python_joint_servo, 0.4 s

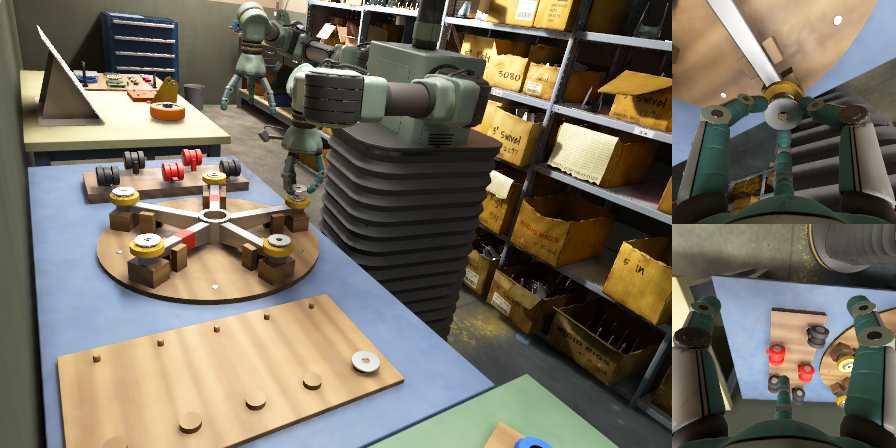R joints 95 73 -77 125 -126 129 114, 364 -360 221, 0 0 -100, 29 96 0, 142, tips 0 -82 147, 71 41 147, -71 41 147. L joints 93 21 -97 129 -123 101 -5, 338 49 120, 0 0 -100, 14 -99 0, 40, tips 0 28 146, 25 -14 146, -24 -13 146. Torso joints 350. Base. Camera 710 1035 523, -40 -81 -42, -91 39 12
right.servo_j([1.652, 1.271, -1.352, 2.176, -2.195, 2.257, 1.985])
right.gripper.move(0.142)
right.move_thumb(0.000, -0.082, 0.147)
right.move_index(0.071, 0.041, 0.147)
right.move_middle(-0.071, 0.041, 0.147)
left.servo_j([1.621, 0.372, -1.688, 2.260, -2.148, 1.767, -0.094])
left.gripper.move(0.040)
left.move_thumb(0.000, 0.028, 0.146)
left.move_index(0.025, -0.014, 0.146)
left.move_middle(-0.024, -0.013, 0.146)
torso.move(0.350)
base.move(0.000, 0.000, 0.000)

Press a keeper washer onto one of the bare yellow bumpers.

left.servo_j([1.599, 0.380, -1.709, 2.276, -2.195, 1.749, -0.073])
left.gripper.move(0.026)
left.move_thumb(0.000, 0.017, 0.143)
left.move_index(0.011, -0.006, 0.141)
left.move_middle(-0.010, -0.006, 0.141)
